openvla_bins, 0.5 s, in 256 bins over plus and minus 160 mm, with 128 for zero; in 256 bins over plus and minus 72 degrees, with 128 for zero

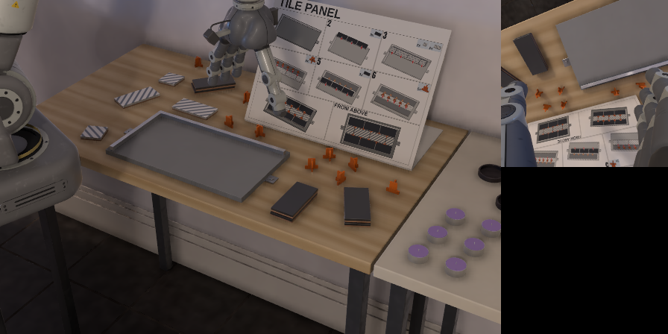R 0 -157 1496, 2 83 56, -60 -44 67, 152, tips 0 -92 176, 30 90 178, 0 90 178, -30 90 178. Base. Camera 906, -2 -83 -56

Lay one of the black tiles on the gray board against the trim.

132 131 124 128 142 137 219 128 140 128 128 115 128 128 115 128 128 115 128 128 128 128
